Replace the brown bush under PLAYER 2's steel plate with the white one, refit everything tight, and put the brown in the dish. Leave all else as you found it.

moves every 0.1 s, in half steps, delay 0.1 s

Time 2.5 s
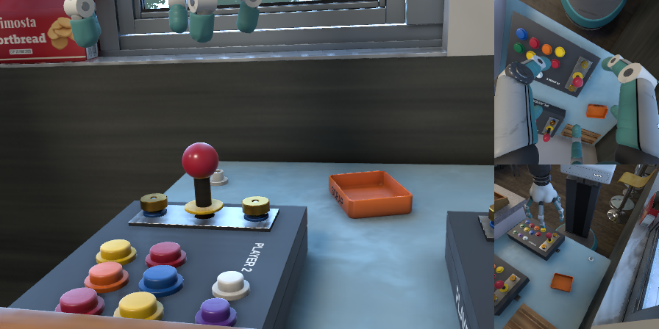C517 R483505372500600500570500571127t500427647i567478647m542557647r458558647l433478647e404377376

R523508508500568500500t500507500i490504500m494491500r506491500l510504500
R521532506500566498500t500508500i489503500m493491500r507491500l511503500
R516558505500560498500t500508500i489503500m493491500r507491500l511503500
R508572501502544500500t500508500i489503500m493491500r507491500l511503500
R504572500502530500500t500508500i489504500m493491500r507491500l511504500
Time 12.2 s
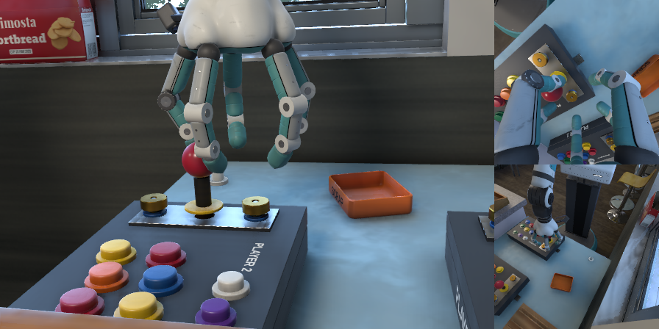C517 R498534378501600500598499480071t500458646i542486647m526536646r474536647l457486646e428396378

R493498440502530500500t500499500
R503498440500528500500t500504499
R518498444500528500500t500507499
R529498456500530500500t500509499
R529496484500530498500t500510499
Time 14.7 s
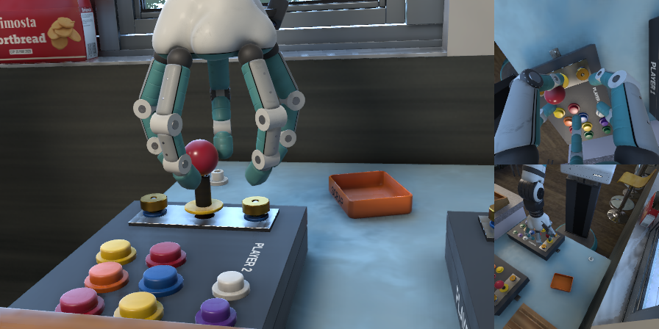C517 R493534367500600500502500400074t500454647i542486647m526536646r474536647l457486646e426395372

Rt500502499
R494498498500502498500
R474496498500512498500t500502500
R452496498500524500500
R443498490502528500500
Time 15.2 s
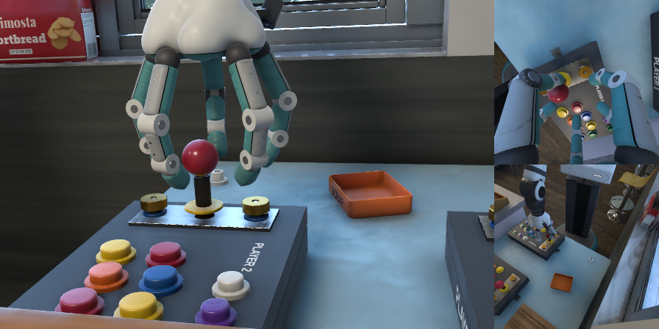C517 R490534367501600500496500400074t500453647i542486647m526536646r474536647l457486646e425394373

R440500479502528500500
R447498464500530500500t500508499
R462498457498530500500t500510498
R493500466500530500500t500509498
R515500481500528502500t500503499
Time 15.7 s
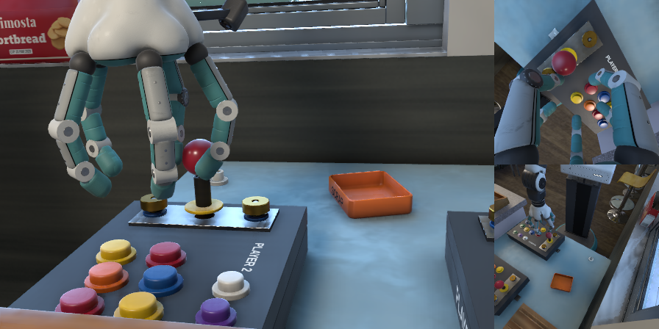C517 R478534360501600500470500405072t500457646i542486647m526536646r474536647l457486646e419388370

R499498490500518502500t500498500
R472498498t500497501
R467496519
R481498540
R504498548
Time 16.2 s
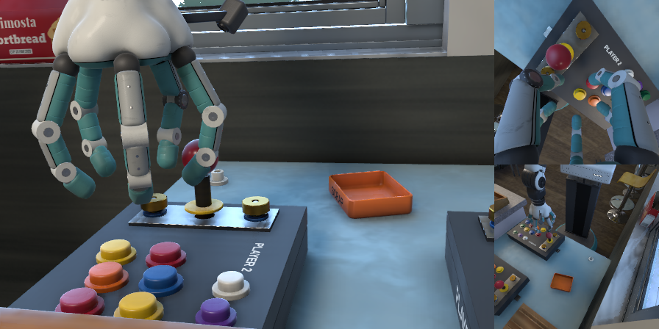C517 R476534360500600501459501409073t500455646i542486647m526536646r474536647l457486646e418388369

R520500547
R535500537500500500500
R546500528
R544502523
R535502517
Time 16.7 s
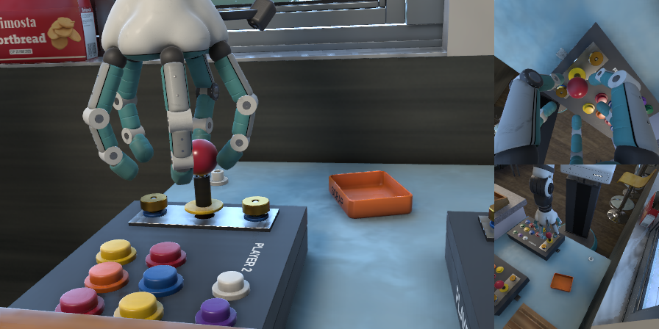C517 R484534372500600500459500409073t500455647i542486647m526536646r474536647l457486646e422390375

R519500509
hold
hold
R498498498
Rt500502500i498501500m499499500r501499500l501500500
Rt500505500i495502500m497496500r503496500l504501500
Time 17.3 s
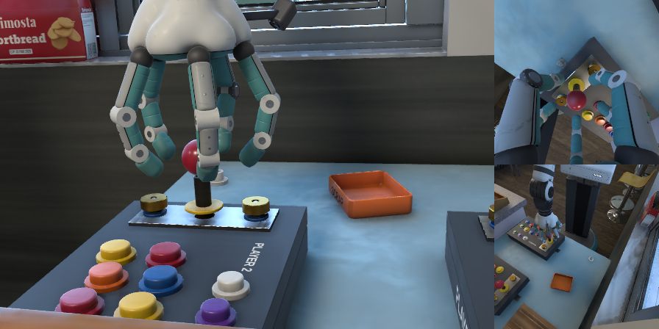C517 R488535374500600500459500409073t500455647i542486647m526536646r474536647l457486646e424392376

Rt500505500i495502500
Rt500505500i495502500m497496500r503496500l504501500
Rt500505500i495502500m497496500r503496500l504501500
Rt500505500i495502500r503496500l504501500
Rt500505500i495502500m497497500r503496500l504501500
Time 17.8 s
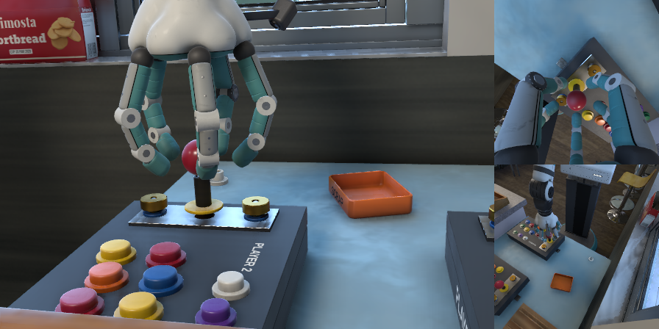C517 R488535374500600500459500409058t500463647i535489647m522530646r478531647l463488646e424392376

Rt500505500i495501500m497497500r503496500l504501500
Rt500505500i495501500m497496500r503496500l504501500
Rt500505500i495501500m498496500r503496500l504501500
Rt500505500i495502500m498496500r503496500l504502500
Rt500505500i495502500m498496500r503496500l504502500
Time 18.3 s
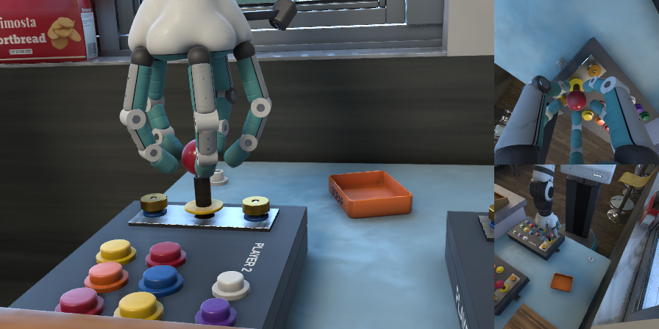C517 R488535374500600500459500409046t500470647i529491647m519526646r482525647l468489646e424392376

Rt500505500i495502500m497496500r503496500l504502500
Rt500505500i495502499r503496500l504501500
Rt500505500i494502499m497496500r503496500l504501500
Rt500501500i495502500m497496500r503496500l504501500
Rt500499499i500499500m497496500r503496500l504501500
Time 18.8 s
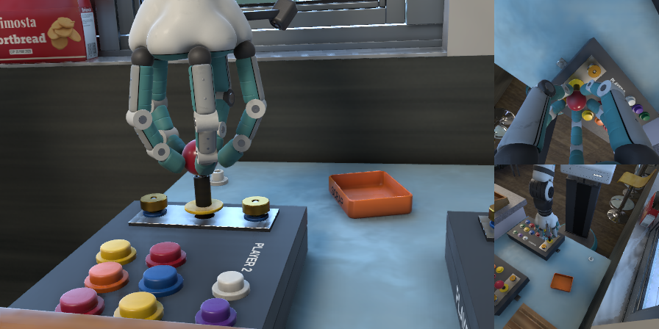C517 R488535374500600500459500409031t500478647i522493647m515520647r486519647l474492646e424392376

Ri501500499m497496500r500500499l504501500
Rm499500500r500500499l504501500
Rm500501499l504502500
Rt500503499i494502498m496495497r504494498l504502498
Rt500506497i489503495m493491495r507490495l508503495
Rt500507497m493490495
Ri490504496l508503496
Rm494492496
R498496500500496500500
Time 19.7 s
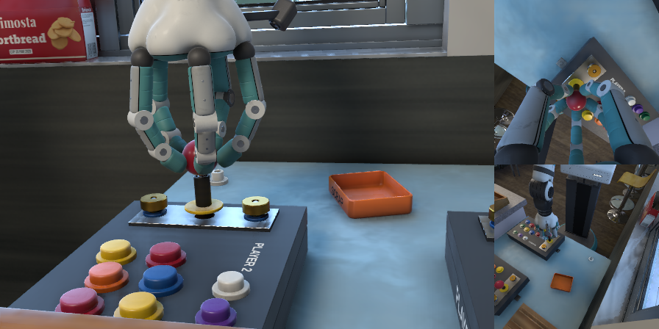C517 R488535374500600500459500409027t500477646i521493646m513517646r487517646l478493646e424392376

R498494498500492500500
R498494498500482500500i490504495m493491495r507491495l509503496
R498496498500468500500t500507497i489504494m493490494r508490494l510504495
R498496500500442500500t500508496i487504493m492489493r509489493l511505494
R498494500500420500500i487505493m492488493l512505494
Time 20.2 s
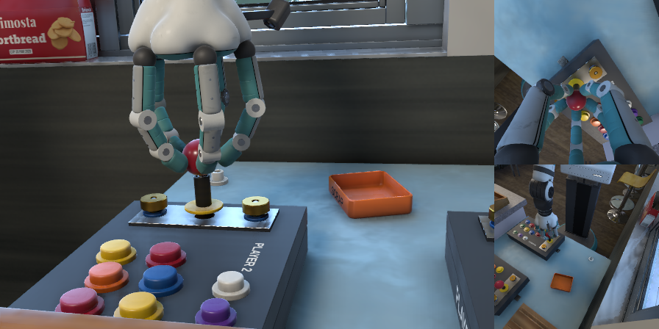C517 R488535374500600500472500404027t500477646i521493646m513517646r487517646l478492646e424392376

R498494498500406500500r509488493
R498494498500398500500
R498494498502396500500
R498494498502396500500
R498494498500396500500
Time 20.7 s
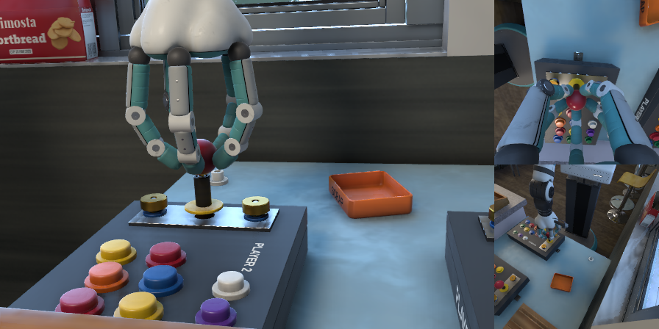C517 R488535374500600500554500416027t500478646i521493646m513517646r487517647l479493646e424392376

R496494498500394498500
R496494498500394500500
R498494498500396500500
R498494498500396500500
R498494498500396500500
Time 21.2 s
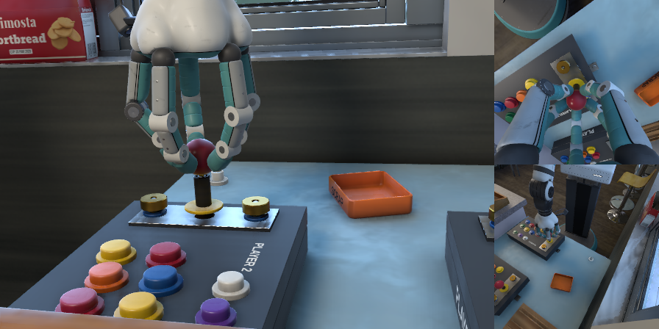C517 R488535374500600500600500496027t500478646i521493646m513517646r487517647l479493646e424392376

R498494498500396500500
R498494498500396500500
R498494498500396498500
R498494498498396498500
R498494496498396500500
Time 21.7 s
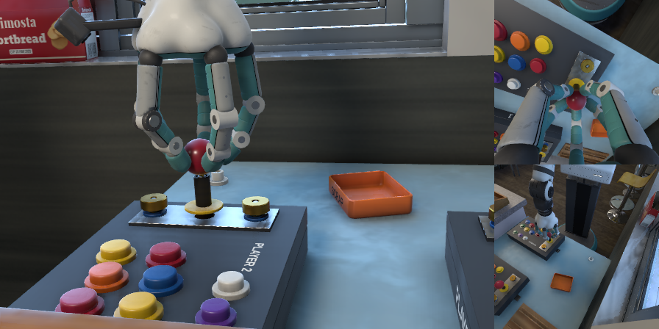C517 R488534374500600501568500573027t500478646i521493646m513517646r487517647l479493646e424392376

R498494498500394500500
R498494498500396500500i486504493r510488492l511505495
R498494496500396500500
R498494498500396500500
R498494498500396498500
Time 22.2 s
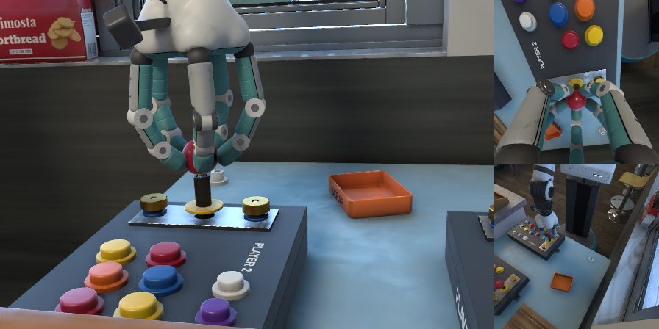C517 R488534374500600500469500595027t500478646i521493646m512517646r487517647l478493646e424392376

R498494498500400498500
R500494498500408500500
R500492498500432500500
R500492498500458500500
R498492498500480498500
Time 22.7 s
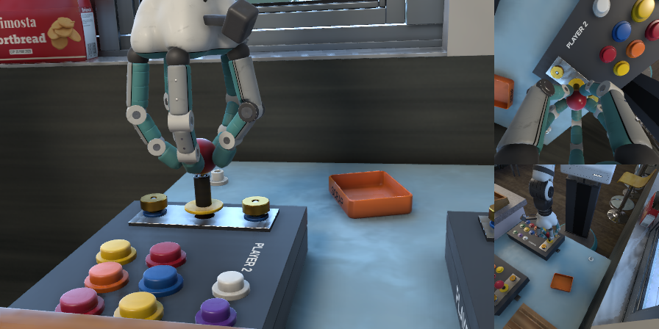C517 R488534374500600500409500541027t500478646i521493646m513517646r487517647l479493646e424392376

hold
hold
Rt500506498i490504495m494490495r507491495l508503496
Rt500502499i496501498m498497498r502497498l503501498
Rt500500499i501500500m500501500r500501500l499500500
Rt500499500
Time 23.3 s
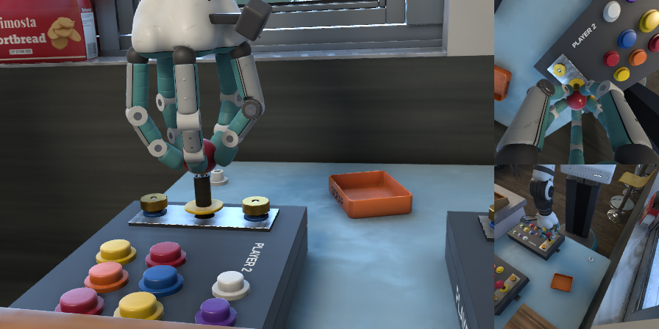C517 R488534374500600500406500533028t500477646i521493647m513517647r487517647l478493647e423392376

Rm500500499r500500499
R498496498t500499500i501500500m500500499r500500499l499500500
Rt500497500i503499500m502502500r498502500l497499500
Rt500496500i504499500m503503500r497503500l496499500
Rt500498500i503499500m502502500r498502500l497499500
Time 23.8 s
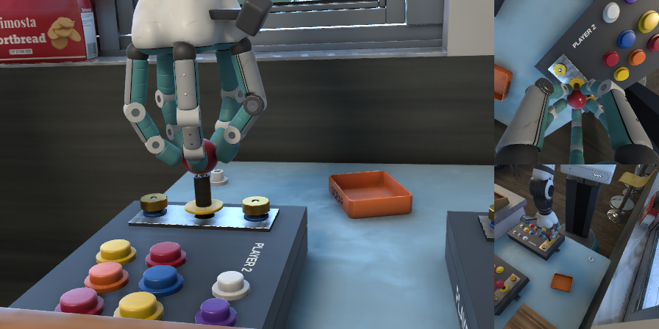C517 R488533374501600500406501533032t500476646i523492647m514519647r486519647l476492647e423391376

Rt500499500i502499500m502503500r498503500
R498500498500502500500t500499500m501502500
R498500498500514500500i501500500
R498498498500530500500
R498498498500554500500
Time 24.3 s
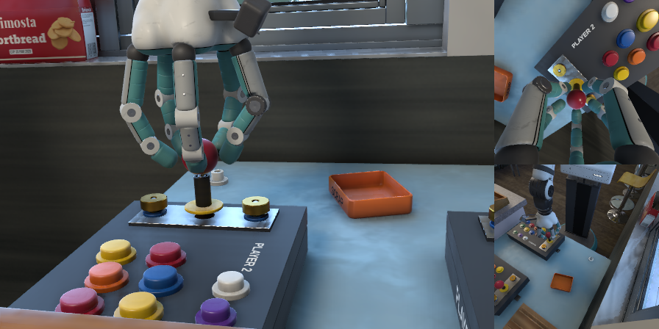C517 R488534374501600500407500537041t500472646i527491647m517523647r483523647l473491647e423391376

R498498500500576500500
R498500500500586500500
R498500498500590500500
R498498498502592500500
R498498498502592500500
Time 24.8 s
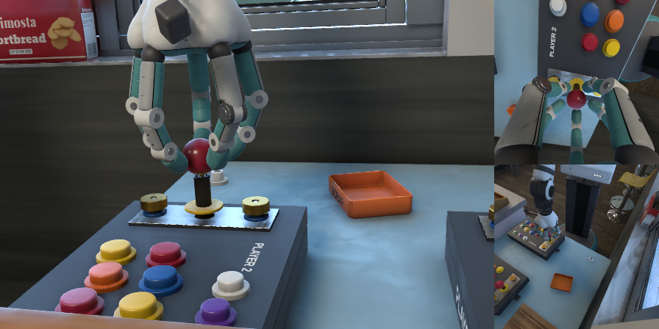C517 R488534374500600500450500587041t500472646i527491647m517523647r483523647l473491647e423392376

R498498498500590500500
R498500498500590500500
R498500500500592500500
R498500498500592500500
R500498498502592500500
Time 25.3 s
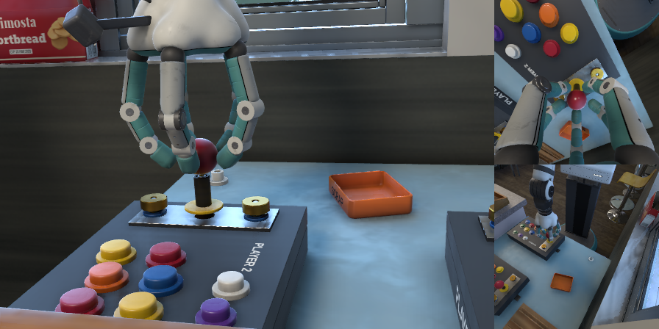C517 R488534374500600500531500595041t500472646i527491647m517523647r483523647l473491647e424392376

R498498498502592500500
R498498498500590500500
R498500498500584500500
R498500500500564500500
R498498498500542500500
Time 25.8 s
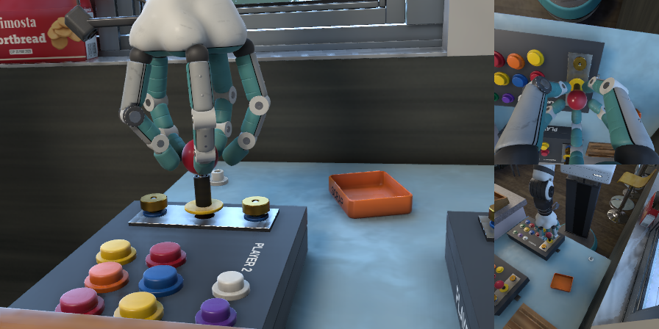C517 R488534374500600500591500542041t500472646i527491647m517523647r483523647l473491647e424392376

R498498498500522500500
hold
hold
hold
Rt500502501i496501500m498497500r503497500l504501500
Rt500504501i494502500m497496500r503495500l505502500
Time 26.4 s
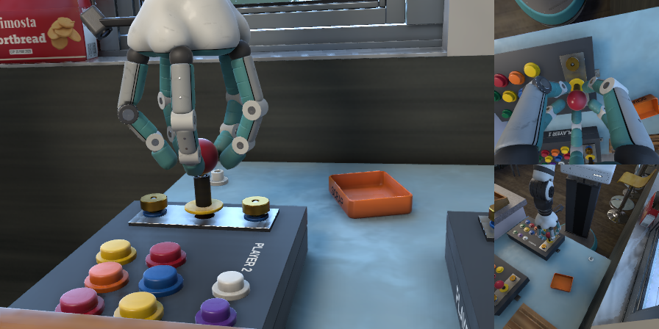C517 R488534374500600500597500522041t500472646i527491647m517523647r483523647l473491647e424392376

Rt500505500m497496500r503495500l505502500
Rt500506500i494502500m497496500r504495500l506502500
Rt500506500i494502500m497495500r504495500l506501500
Rt500501500i498501499m499499499r502498499l502500499
Rt500504497i492503495m496494496r504494496l507502496
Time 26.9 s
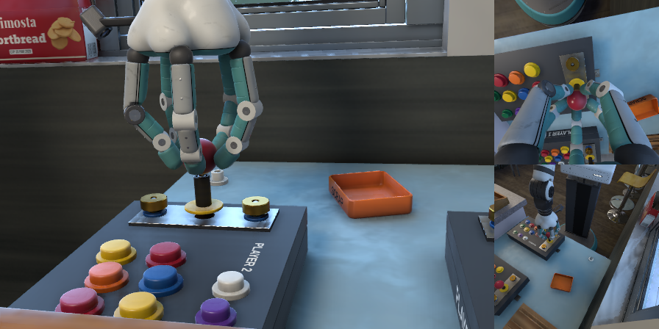C517 R488534374500600500597500523030t500478647i522493648m514519648r486518648l478493648e424392376

Rt500508495i487504492m493490493r507490493l512504493
Rt500510495i484505492m491487493r509487492l515505492
Ri485505492m492488493
R498496498502498500500
R498494498502494500500
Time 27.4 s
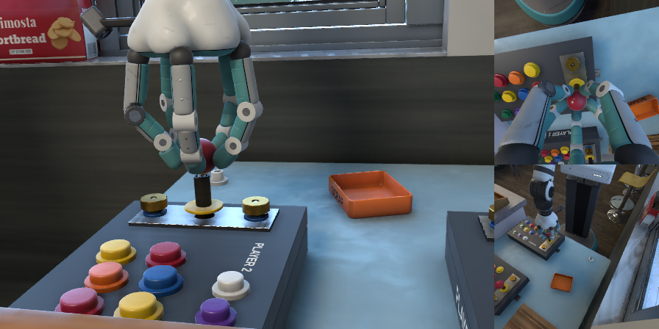C517 R488534374500600500597500523027t500479646i521493647m513518646r487517647l479493647e424392376

R498494498500486500500
R498494498500476500500
R498494498500456500500
R498494498500430498500
R498494500500410498500
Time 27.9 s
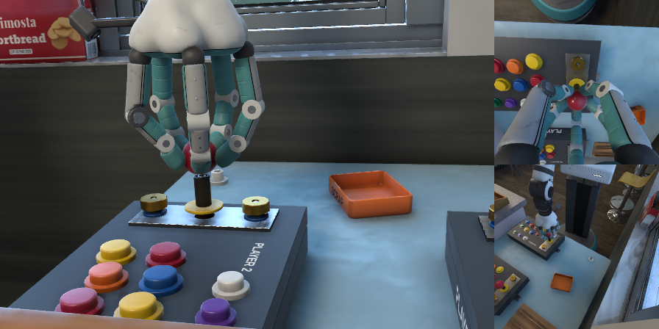C517 R488534374500600500588500547027t500479646i521493647m513518646r487517647l479493647e424392376

R498494498500400500500
R498494498500396500500
R498494498500394500500
R498494498500394500500
R498494498500396500500
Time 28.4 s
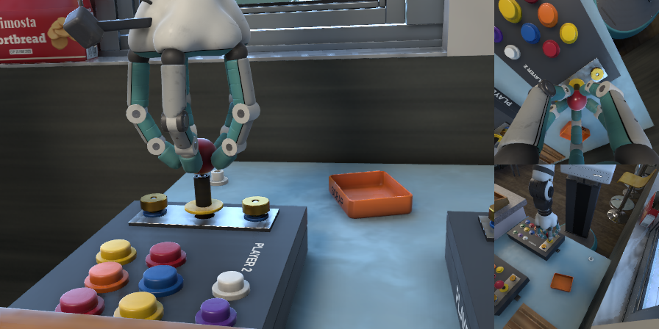C517 R488534374500600500515500599027t500479646i521493647m513518646r487517647l479493647e424392376

R498494498500396498500
R498492498500394498500
R498492498500396500500
R498494498500402500500
R498494498500420500500
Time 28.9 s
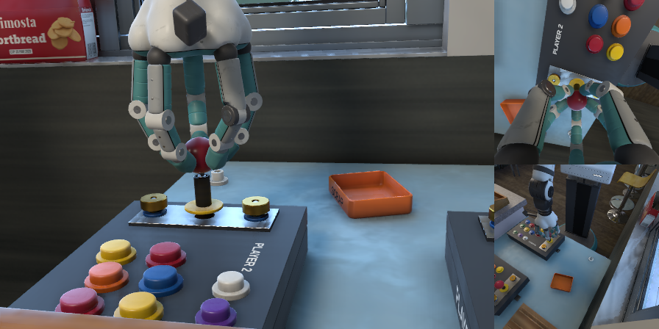C517 R488534374500600500428500569027t500479646i521493647m513518646r487517647l479493647e424392376

R496496498500444500500
R498496500500468500500
hold
R498498498
hold
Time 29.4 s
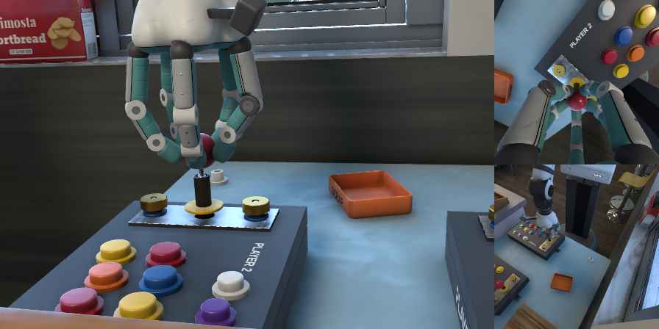C517 R488533374500600500408500539027t500479646i521493647m513518646r487517647l479493647e423391376

hold
R498486500
R498474504
R502468522500504500500
R508474546500508500500
R514492575500512500500
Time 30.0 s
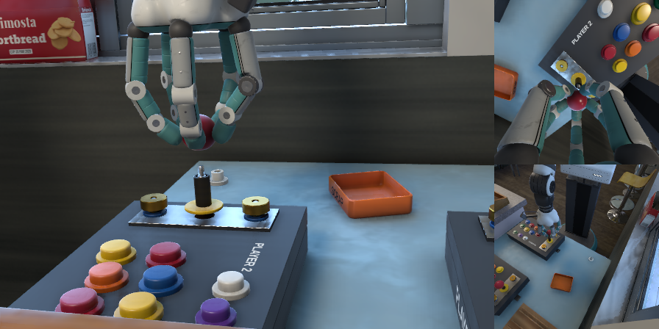C517 R488529376500600500408500540027t500479646i521493647m513518646r487517647l479493647e421389377

R518518595500514500500
R517548593500514500500
R514572577502514500500
R508590552502512500500
R505594532502508498500
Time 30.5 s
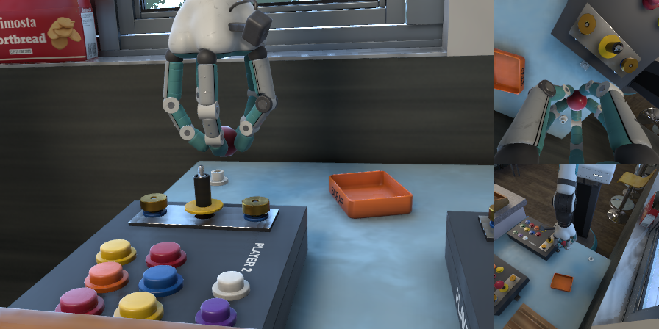C517 R493540399500600500414500552027t500479646i521493647m513518646r487517647l479493647e428397388

R501582514500506498500i486506492m494488493l514506492
R498562504
R498540498
R498526498
R498512498
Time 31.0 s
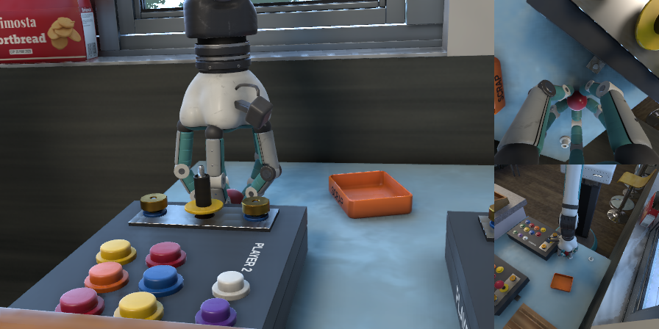C517 R493557402500600500416500555027t500479646i521493647m513518646r487517647l479494646e437410392

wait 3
Rt500507497i489504495m494491496r506491495l511503495
Rt500502499i496502499m498497499r502497499l504501499
Rt500499500i501500500m501500500r500501500l499500500
hold
Rm500500499r500500499l499500499
Rt500499500i501500500m500501500r499500500
Rt500497500i503499500m502502500r498502500l497499500
Rt500494500i506498499m504505500r496505500l495498500
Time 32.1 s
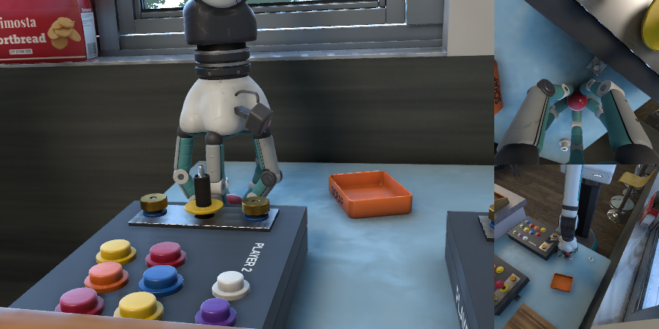C517 R493558402500600500416500555031t500477646i523492647m514520646r486519647l478493646e437411392

Rt500494500i504499499
Rt500497500m501502500r498503500
R500496498
R500486498
R498472498
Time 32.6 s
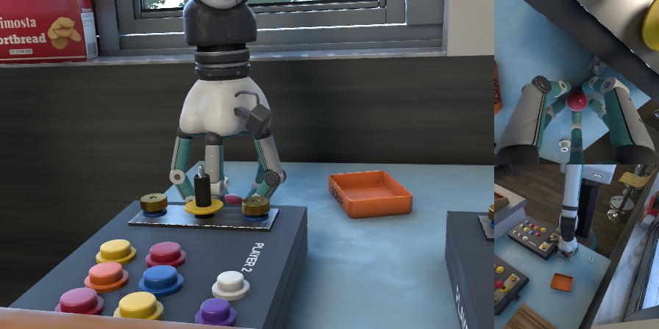C517 R493559402500600500416500555042t500471647i527491646m518524646r483523647l473491646e437411392

R496450496502502500500
R495428490502504500500
R494412478500506500500
R491408463500508500500
R487418441500510500500
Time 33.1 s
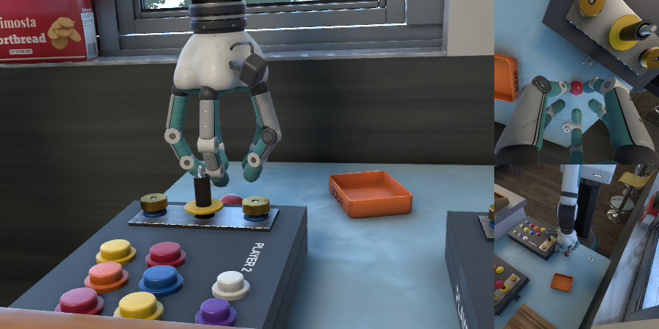C517 R493544400501600500418500557042t500471647i527491646m517523646r483524647l473491646e431401390

R484434421500512502500
R481460411500514502500
R483482409500514500500
R484504425498512500500
R488522449498508500500
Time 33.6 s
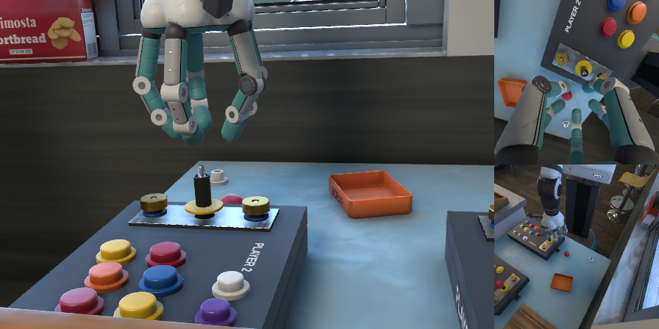C517 R489530383500600501424500565042t500471647i527491646m517523646r483524647l473491646e422390379

R494538474
R497544492500502500500
R498538498
R496528498
R498514498
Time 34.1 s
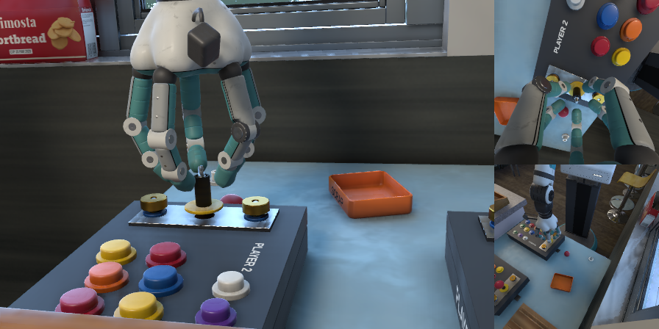C517 R488539374500600500428500569042t500471647i527491646m517523646r483524647l473491646e426395376

hold
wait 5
Rt500503500i498501500m498498500r502497500l503501500
Rt500505500i496501500m497497500r503496500l504501500
Rt500505500m497496500r503496500l504501500
Rt500505500i496501500m497496500r503495500l505501500
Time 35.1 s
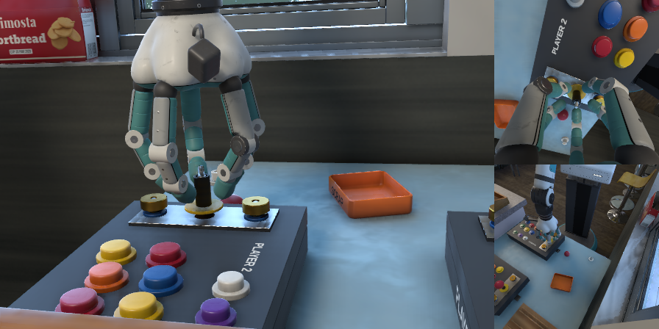C517 R488541374500600500428500569037t500474647i526492646m516522646r484522647l475492646e427396376

Rt500505500i496502500m497496500r503495500l505501500
Rt500505500i496502500m497496500r503495500l505501500
Rt500505500i496502500m497496500r504495499l505502500
Rt500505500i496501500m497496500r504495499l505502500
Rt500505500i495501500m497496500r504496500l505502500
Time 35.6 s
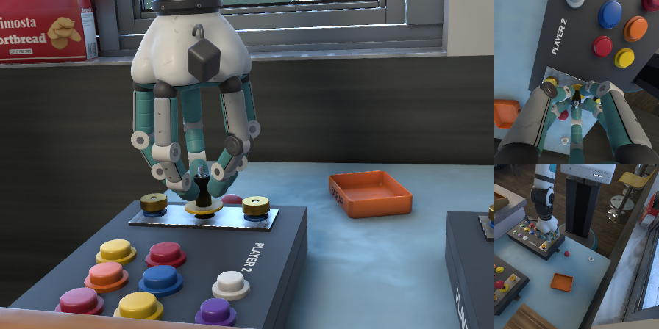C517 R488541374500600500428500569022t500482647i520494646m512516647r489515647l481494647e427396376

Rt500505500i495501500m497496500r503496500l505502500
Rt500505500i495502500m497496500r503496500l505502500
Rt500500499i495502500m497495500r500499500l505502500
Rt500500499i495502500m500499499l501500499
Rt500504499i497501499m498497498r503496498l504501498
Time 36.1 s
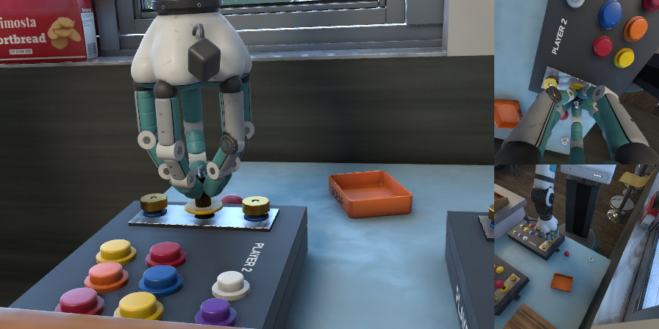C517 R488541374500600500428500569012t500486647i514496647m508512648r492511648l487496648e427396376

Rt500508497i494502496m495493495r506492495l509503495
Rt500506497i495501496m496494496r505493496l508503496
R498492498t500505497
R498478498
R498460498m495495497
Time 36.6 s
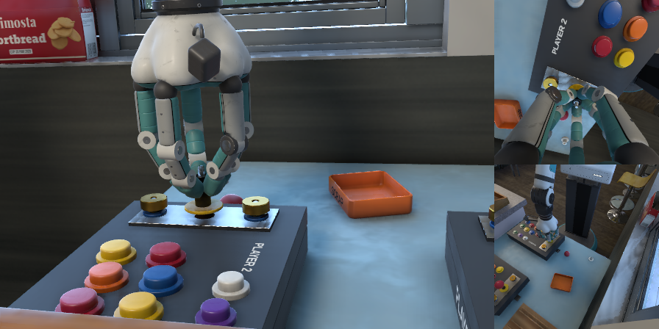C517 R488540374500600500428500569010t500487647i513496647m508511647r493511647l488496647e427395376

R498442498
R505440512500502500500
R516454531500504500500
R531474558500506502500
R543490583500508502500
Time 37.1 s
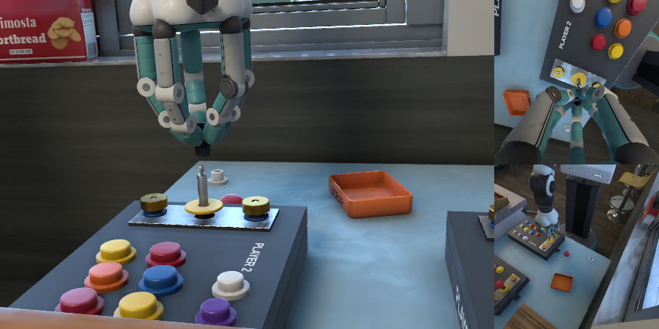C517 R489528377501600500429500570010t500487647i513496646m508511647r493511647l488496647e421389377

R550504596500510500500i494502497m495494496
R550516600500512498500
R550532596502512500500
R545550589502512500500t500506498r505493496l508503496
R538570571502510500500t500507497i493502496m494493495r505492495l509503495
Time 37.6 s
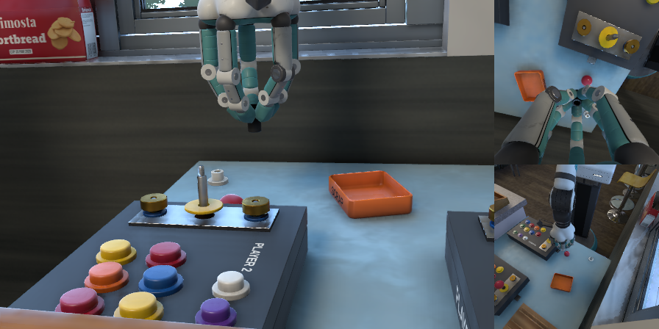C517 R503531402500600500436500577010t500487647i513496646m508511647r493511647l488496647e429398389

R528586554502508498500
R517586533502506498500i492502496
R507572513500504498500
R500552502
R498534498
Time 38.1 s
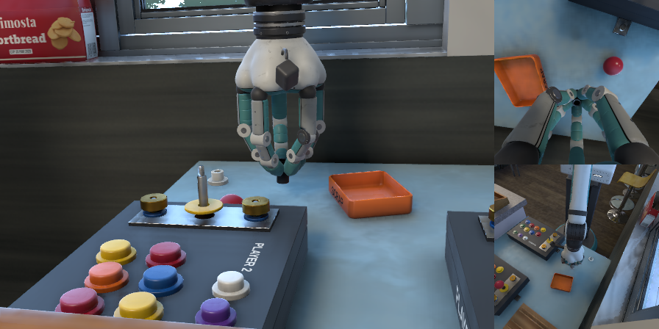C517 R510551415499600500441500581010t500488647i513496646m508511647r493510647l488496647e439416397

R498518498
R500506498
hold
hold
hold
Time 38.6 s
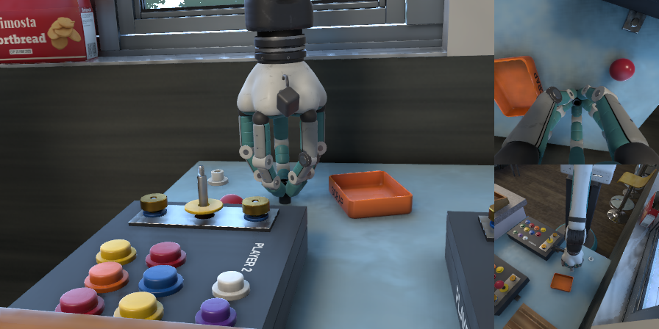C517 R510557415500600500441500581010t500488647i513496646m508511647r493510647l488496647e441420398

Rt500503498i496501498m497497498r503496498l504502498
Rt500499500i499500500m500499500r500499500l501500500
Ri501500500m500501500r500501500l499500500
Rm500501500r499501500
Rt500499499i501500499m500501499l499500499
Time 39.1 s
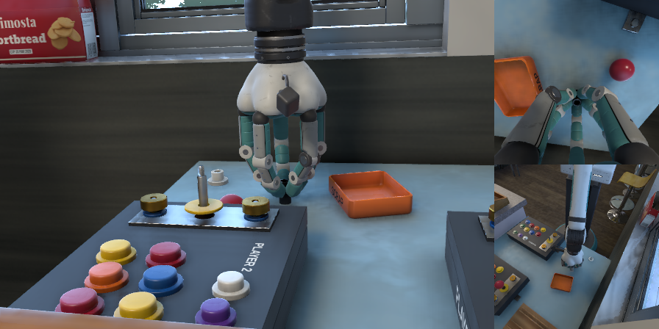C517 R510557415500600500441500581012t500486648i514496647m509512647r492511648l487496648e441420398

Rt500499500m501501500r499501500l499500500
Rt500494500i504498500m503504500r497504500l495498500
Rt500492500i508497500m505506500r495506499l492498500
R498498498t500491499i510496500m506508499r494508499l491497499
Rt500493500m504506500l493498500
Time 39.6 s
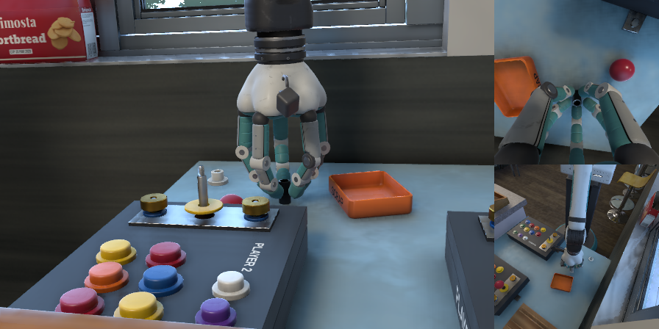C517 R510557415500600500441500581024t500479647i519494646m512517647r489516647l481494647e441420398

Rt500496500i504499501m502503500
hold
R498490498
R498478498
R494454494500502500500
